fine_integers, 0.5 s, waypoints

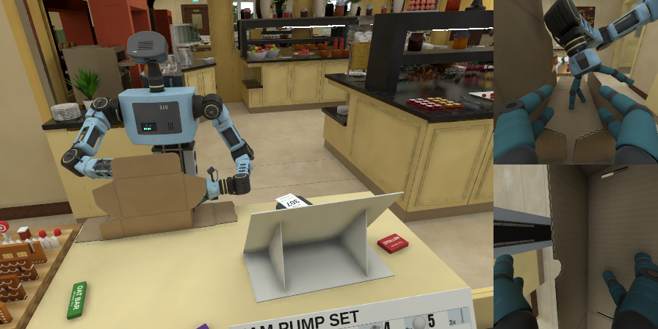R 334 9 845, -46 9 -88, 88 12 -45, 112, tips 19 -88 118, 19 85 120, -19 50 134, -19 -84 120. L 387 135 904, 12 -99 -7, -99 -12 0, 65, tips 19 41 131, 19 -41 131, -19 -41 131, -19 43 131. Base. Camera 1369 352 1491, -90 2 -44, 4 100 -3
33416,871,84505,-18121,-19966,3479,11170,1854,-8825,11789,1857,8505,12044,-1857,5046,13356,-1857,-8416,11998,38697,13484,90363,13531,-12053,12601,6509,1904,4061,13090,1857,-4069,13146,-1857,-4129,13102,-1857,4328,13074,0,0,0

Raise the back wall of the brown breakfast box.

33956,805,83311,-17992,-19833,3562,11170,1855,-9403,11307,1857,9528,11187,-1857,11797,7275,-1857,-9342,11305,39123,13491,89696,13498,-11988,12668,6525,1901,4079,13090,1857,-4100,13146,-1857,-4031,13109,-1857,4353,13063,42,-7,-5
